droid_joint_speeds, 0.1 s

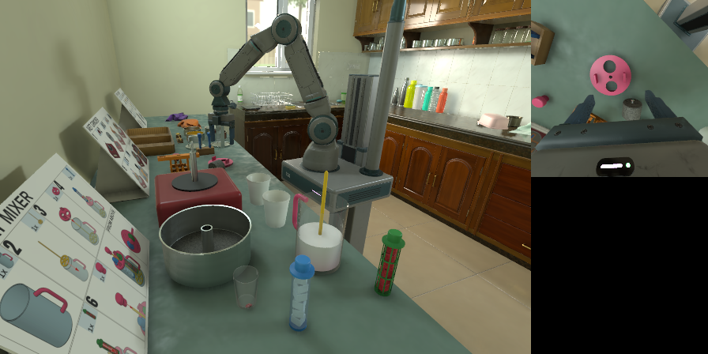R joints 41 19 -4 114 2 46 98, 376 -309 124, 0 0 -100, -58 81 0, 92. Torso joints 504. Base. Camera 769 861 447, -43 -82 -38, -89 46 1

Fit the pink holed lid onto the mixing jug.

[0.08, 0.25, -0.03, -0.10, 0.05, -0.14, -0.08, 0.00, 0.001, 0.000, 0.000, 0.00]
